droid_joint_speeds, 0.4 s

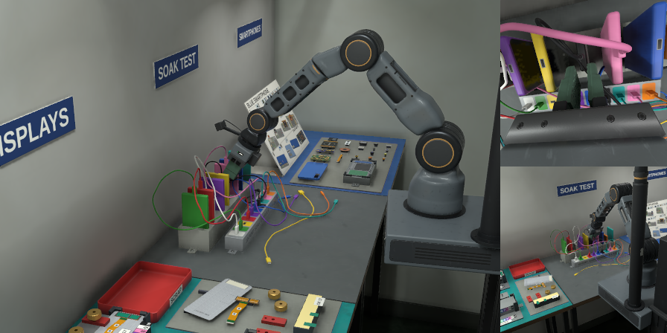R joints 9 36 98 7 16 -10, 626 -85 149, 49 -5 -87, -9 -100 0, 14. Torso joints 576. Base. Camera 199 1641 802, 20 -92 -34, -98 -21 0

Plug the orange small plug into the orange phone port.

[0.07, -0.63, 0.35, -0.64, 0.58, -0.28, 0.75, 0.000, 0.000, 0.000, 0.000]
